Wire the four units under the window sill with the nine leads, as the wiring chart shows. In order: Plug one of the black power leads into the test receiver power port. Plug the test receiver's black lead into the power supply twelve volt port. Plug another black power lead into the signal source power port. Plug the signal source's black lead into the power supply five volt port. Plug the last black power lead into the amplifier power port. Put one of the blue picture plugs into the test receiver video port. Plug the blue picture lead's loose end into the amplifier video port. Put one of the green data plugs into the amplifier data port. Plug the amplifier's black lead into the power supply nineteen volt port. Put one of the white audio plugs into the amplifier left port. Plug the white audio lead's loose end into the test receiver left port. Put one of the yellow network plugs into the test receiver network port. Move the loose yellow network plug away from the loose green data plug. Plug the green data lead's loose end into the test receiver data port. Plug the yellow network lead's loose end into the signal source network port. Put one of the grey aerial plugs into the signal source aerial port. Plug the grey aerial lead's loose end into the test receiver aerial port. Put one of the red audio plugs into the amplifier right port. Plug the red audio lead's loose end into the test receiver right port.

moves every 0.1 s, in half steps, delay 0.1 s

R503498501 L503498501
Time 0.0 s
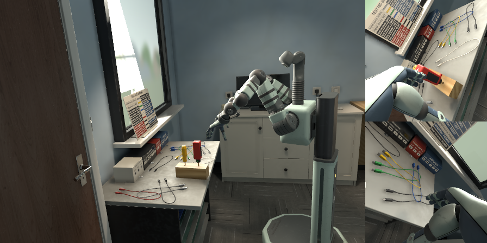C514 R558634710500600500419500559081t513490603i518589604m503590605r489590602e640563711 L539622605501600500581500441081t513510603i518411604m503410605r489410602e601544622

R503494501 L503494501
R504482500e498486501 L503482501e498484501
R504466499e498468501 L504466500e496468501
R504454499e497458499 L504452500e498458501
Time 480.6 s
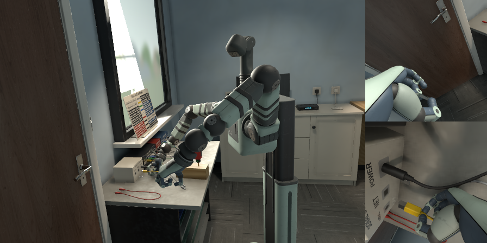C514 R432674623435500424513599489000t515531590i516545592m506538553r492536547e508595664 L482609451501599517600500498013t514479591i514442592m506463562r492466556e565527462

R497496508
R497496508
R497498508
R497498508
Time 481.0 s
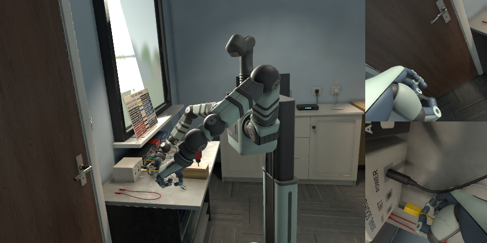C514 R430673625435500424513599489000t515531590i516545592m506538553r492536547e508595664 L482609451501599517600500498013t514479591i514442592m506463562r492466556e565527462

R494498507
R494498507
R493498505
R493498503
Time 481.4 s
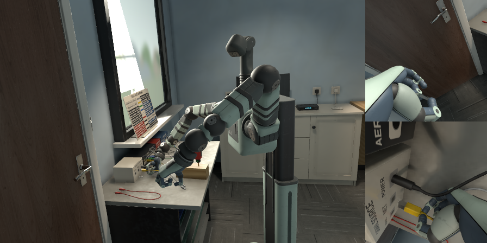C514 R429673627435500424513599489000t515531590i516545592m506538553r492536547e507597664 L482609451501599517600500498013t514479591i514442592m506463562r492466556e565527462

R493498503
R497498503
R499498503
hold
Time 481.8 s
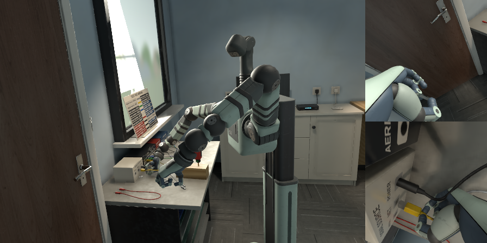C514 R427673628435500424513599489000t515531590i516545592m506538553r492536547e507597663 L482609451501599517600500498013t514479591i514442592m506463562r492466556e565527462

hold
hold
R498498501
R494498502
R494498500
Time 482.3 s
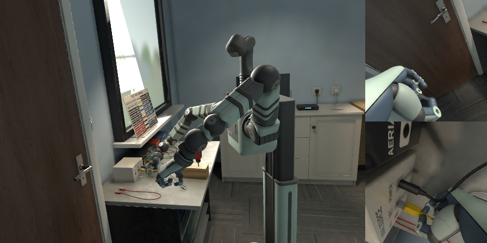C514 R427674628435500424513599489000t515531590i516545592m506538553r492536547e507598662 L482609451500599517600500498013t514479591i514442592m506463562r492466556e565527462

R494498500
hold
R498498501
hold
hold
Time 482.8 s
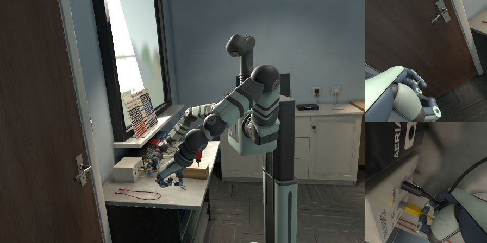C514 R426674628435500424513599489000t515531590i516545592m506538553r492536547e506599662 L482609451500599517600500498013t514479591i514442592m506463562r492466556e565527462

Rt501508497i501492496
R498496501501504502500t501509496i501491495
R499496503501508504500t501509495
R499496503501510504500t502510495i501490494
R497496503503510501500
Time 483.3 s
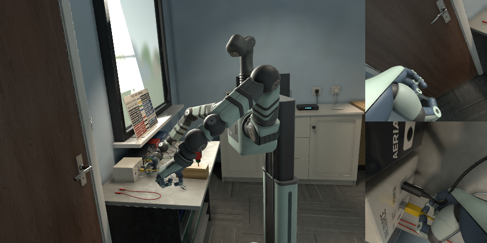C514 R426674629432500427511599489000t514531590i517545592m506538553r492536547e507598663 L482609451501599517600500498013t514479591i514442592m506463562r492466556e565527462

R493496505
R491496504501502502500
R488496503
R487496505
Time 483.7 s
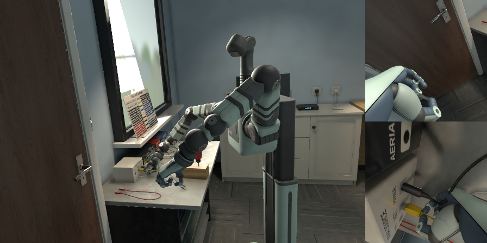C514 R425673629429500429511599489000t514531590i516545592m506538553r492536547e507598662 L482609451500599517600500498013t514479591i514442592m506463562r492466556e565527462

R487494505
R483490505
R481490506
R479490506
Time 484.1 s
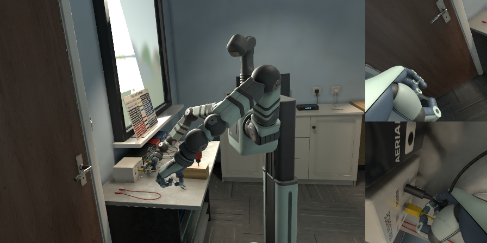C514 R424673629430500429511599489000t513531590i516545592m506538553r492536547e506598662 L483609451500599517600500498013t514479591i514442592m506463562r492466556e565527462

R477490507
R479490506
hold
hold
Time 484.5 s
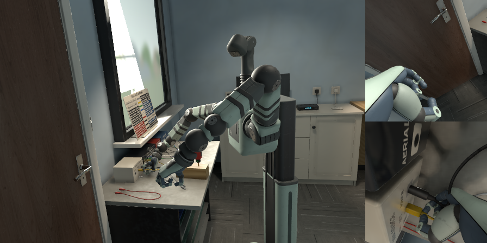C514 R423673629430501429512599489000t513532590i516545591m506538553r492536547e506599661 L483609451500599517600500498013t514479591i514442592m506463562r492466556e565527462

hold
hold
R489492504
R496494501t503508496i502490495
R498494501t502504498i501495497m500499502r500500502
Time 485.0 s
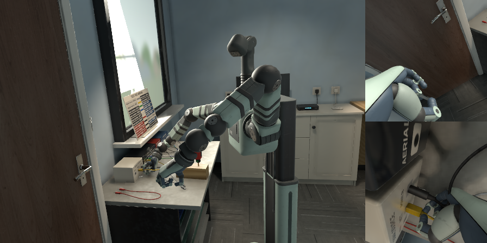C514 R423673629429500429511599489000t513532590i516545591m506538553r492536547e506599662 L482609451500599517600500498013t514479591i514442592m506463562r492466556e565527461

Rt501497500i499504499m500500505r500499504
Rt501491501i499511500m500499507r500499504
Rt501490501i499511500r500498506
Rt501490502i499509501r500499505
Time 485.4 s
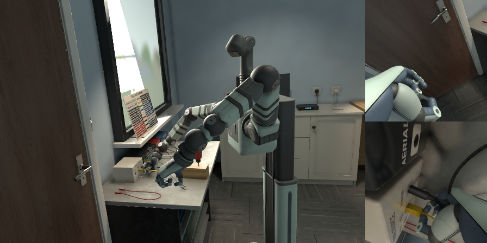C514 R423673630429500430511599489001t513530589i515549591m506537557r492535550e506598662 L482609451501599517600500498013t514479591i514442592m506463562r492466556e565527462

R499498498500500500500t500496500i499503500m499500503r500499504
Rr500500503
R502498499t500501500
Rt500501500m500500501
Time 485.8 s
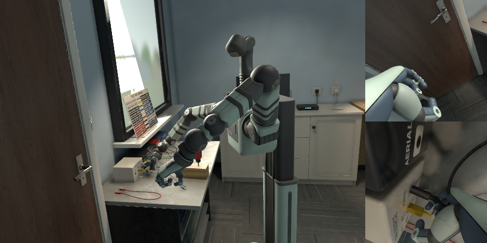C514 R422673630429500430510599489013t514521591i514557591m505537562r492534556e506598662 L482609451501599517600500498013t514479591i514442592m506463562r492466556e565527462

Rr499500501
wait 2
Rr500501500
R504498499r500501499
R508498499
R513498499
R513498501r501500500
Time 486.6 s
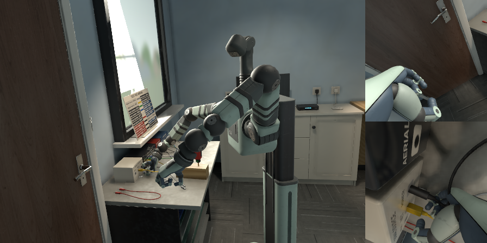C514 R423673630429500430510599489012t514522591i514557591m505536562r491534556e507597663 L482609451501599517600500498013t514479591i514442592m506463562r492466556e565527462

R513500501
R515500500499500498500
R514500499r500499500
R513498499
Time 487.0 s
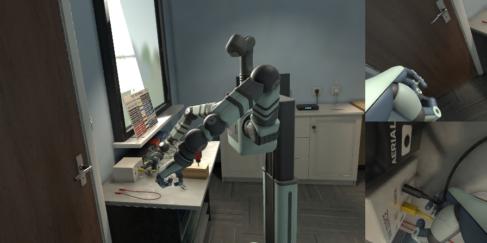C514 R426673630429500430511599489012t514522591i514557591m505536562r492534556e508597664 L482609451501599517600500498013t514479591i514442592m506463562r492466556e565527462

R513498501
R513498501500498500500
R513498501
R513498499
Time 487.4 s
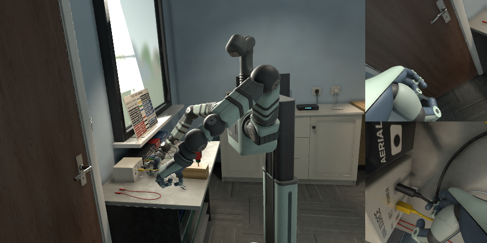C514 R428673630429500429511599489012t514522591i514557591m505536562r492534556e509595665 L482609451501599517600500498013t514479591i514442592m506463562r492466556e565527462

R513498499
R513496501
R512492502
R512492502
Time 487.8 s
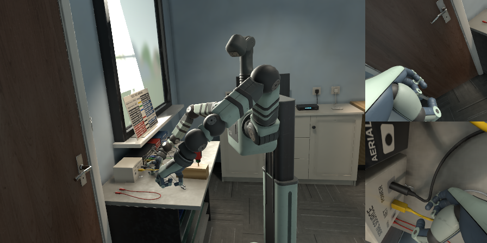C514 R431673630430500429511599489012t514522591i514557591m505536562r492533556e510594666 L482609451501599517600500498013t514479591i514442592m506463562r492466556e565527462

R511492500
R509490501
R509490501
R512492502
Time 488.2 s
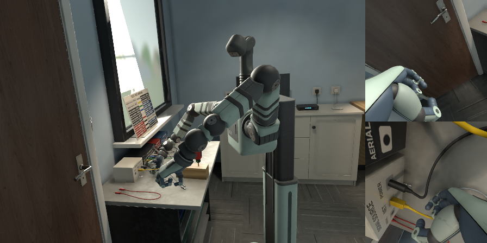C514 R433671630430500429511599489012t514522591i514557591m505536562r492533556e512592668 L482609451501599517600500498013t514479591i514442592m506463562r492466556e565527462

R511490500
R509490501
R507488501
R507488501
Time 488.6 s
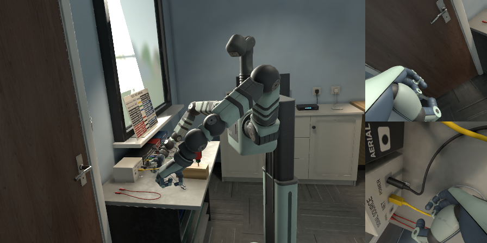C514 R434669630430500429511599489012t514522591i514557591m505536562r492533556e514590670 L482609451501599517600500498013t514479591i514442592m506463562r492466556e565527462

R507490501
R509490501
R510490503
R509488501
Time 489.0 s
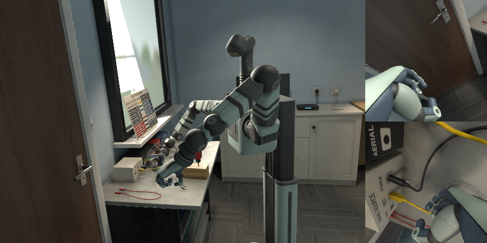C514 R436668631430500429511599489012t514522591i514557591m505536562r492533556e515589671 L482609451501599517600500498013t514479591i514442592m506463562r492466556e565527462

R508488499
R506488500
R506488500
R506486500
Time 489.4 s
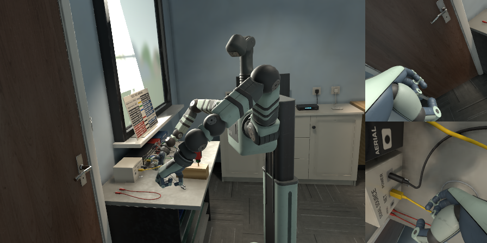C514 R437665631430500429511599489012t514522591i514557591m505536562r492533556e517587673 L482609451501599517600500498013t514479591i514442592m506463562r492466556e565527462

R506488500
hold
R502496499
hold
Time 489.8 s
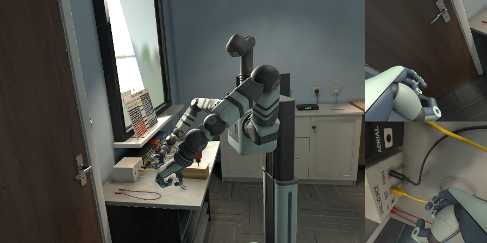C514 R438664631430500429511599489012t514522591i514557591m505536562r492533556e518586673 L482609451500599517600500498013t514479591i514442592m506463562r492466556e565527462

hold
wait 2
R501498502
hold
hold
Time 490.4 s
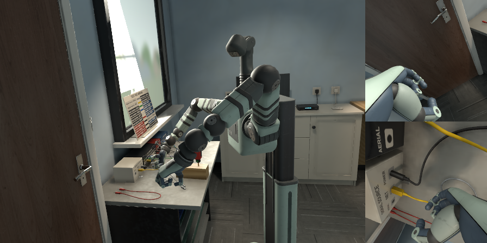C514 R437663631430500429511599489012t514522591i514557591m505536562r492533556e518586673 L482609451501599517600500498013t514479591i514442592m506463562r492466556e565527462

hold
R515478490503496497500t500499500
R529458480505488496500
R537444470510474494500
R543438461515460490500
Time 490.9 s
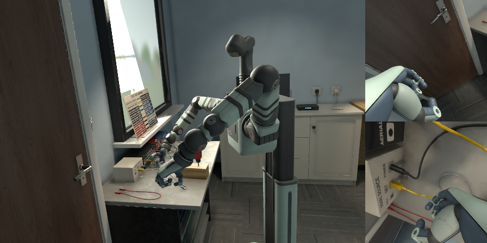C514 R440659629433503426513599491013t514522591i514557591m505536562r492533556e521582675 L482609451501599517600500498013t514479591i514442592m506463562r492466556e565527462

R542440460521448487500
R538452461525440488500
R531464464529438491500
R527472465529438493500
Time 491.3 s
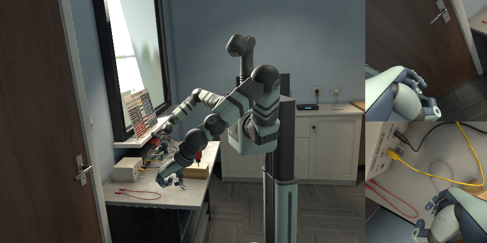C514 R450648620464519409521597512013t514521591i514557591m505536562r492533556e519569672 L482609451500599517600500498013t514479591i514442592m506463562r492466556e565527462

R524478469529438497500
R522484470528436500500
R522490468529438501500
R520496468528438506500
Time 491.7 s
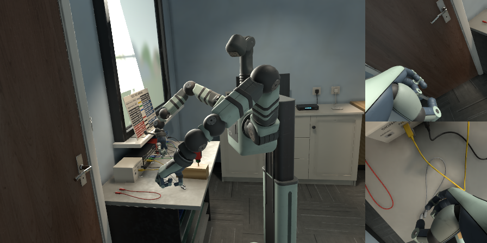C514 R457644613510541409511590542013t514521591i514557591m505536562r492533556e507555655 L482609451501599517600500498013t514479591i514442592m506463562r492466556e565527462

R519500471528438510500
R519502471527438513500
R517504472523440514500
R519506471522438517500
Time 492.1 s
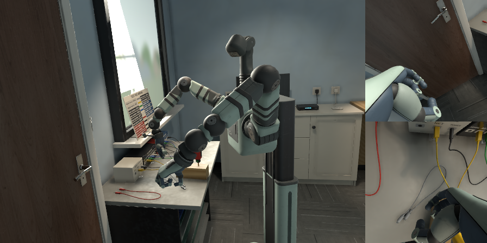C514 R462644607544560434480579559013t514521591i514557591m505536562r492533556e500546633 L482609451501599517600500498013t514479591i514442592m506463562r492466556e566527462

R519510473519438520500e503474410
R519512473516440524500
R518514475514440525500
R520518475512438525500
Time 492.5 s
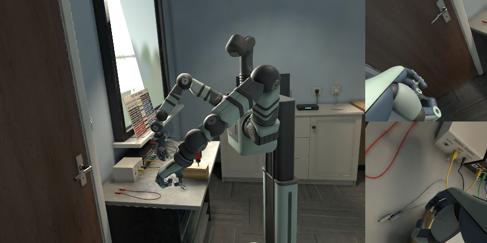C514 R466647601557576469442564551013t514521591i514557591m505536562r492533556e501540614 L482609451501599517600500498013t514479591i514442592m506463562r492466556e566527462

R520520475509438529500
R521520477506440530500
R522524478500440528500
R522526478499440529500
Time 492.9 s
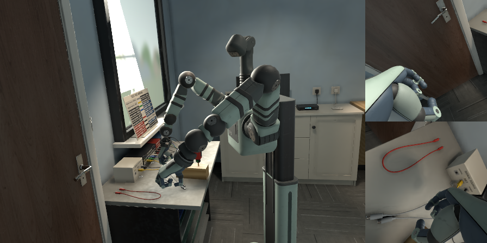C514 R470652597546589502413545520013t514521591i514557591m505536562r492533556e504537602 L482609451501599517600500498013t514479591i514442592m506463562r492466556e565527462

R522530480495440530500
R522534480491442527500
R526544479491446525500
R528550478491454521500
